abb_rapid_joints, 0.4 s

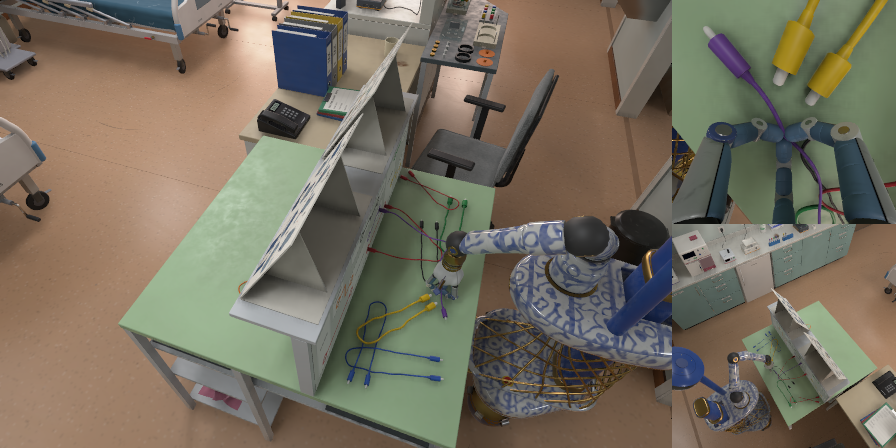R joints 115 -44 125 117 52 47 23, 439 147 0, 0 0 -100, 71 -70 0, 4, tips 0 -9 133, 9 5 133, -9 5 133. Torso joints 468. Base. Camera 532 962 1185, 21 -62 -75, -95 -32 0
MoveAbsJ [115.0,-44.3,124.6,117.2,51.6,47.0,23.1], vmax, fine, tool0;
g_MoveTo 3.8;
Set_thumb [0.0,-9.5,132.9];
Set_index [8.7,4.7,133.2];
Set_middle [-9.1,5.1,133.1];
Set_torso [467.8];
Set_base [0.0,0.0,0.0];

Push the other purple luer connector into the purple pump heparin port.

MoveAbsJ [115.2,-44.5,124.9,117.2,51.9,46.8,22.9], vmax, fine, tool0;
g_MoveTo 0.0;
Set_thumb [0.0,-3.6,130.1];
Set_index [0.0,0.0,127.6];
Set_middle [-0.5,0.3,127.6];
Set_base [0.2,0.0,0.0];
